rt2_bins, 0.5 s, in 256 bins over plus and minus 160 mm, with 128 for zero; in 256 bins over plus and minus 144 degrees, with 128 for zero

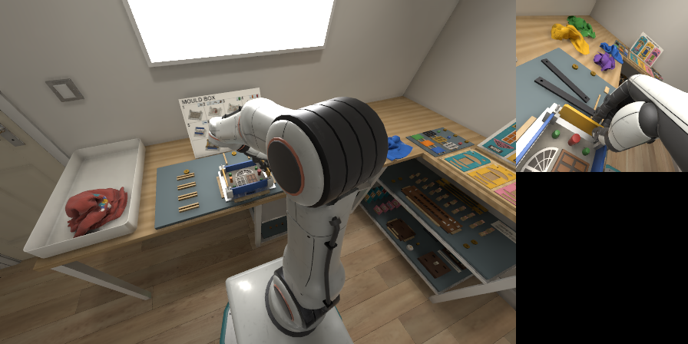R 519 -91 105, 1 -13 -99, -1 -99 13, 0, tips 21 56 176, 34 77 178, 9 78 178, -14 61 79, -31 59 72. Base. Camera 16 130 669, 64 -23 -74, -34 -94 0

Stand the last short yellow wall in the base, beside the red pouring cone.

0 128 128 116 128 128 128 255 128 128 128 128 128 128 128 128 128 128 128 128 128 128 128 128 128 128
